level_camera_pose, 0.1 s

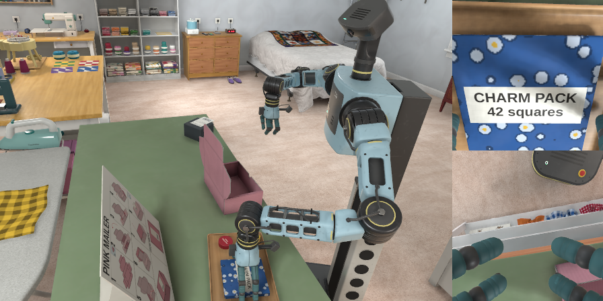R 213 626 1285, 0 100 0, 13 0 -99, 37, tips 18 -27 111, 19 27 111, -19 26 111, -19 -26 111. L 83 775 637, 0 100 0, 11 0 -99, 112, tips 19 77 125, 19 -76 125, -19 -76 125, -19 76 125. Base. Camera 1655, 2 49 87, 100 -4 0
R553656571500600500513500401037t500500500i500500500m500500500r500500500 L521694409500600500511500401112t500500500i500500500m500500500r500500500 B500500500

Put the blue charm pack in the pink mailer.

Rm500500499 L521695409500600500511500401112
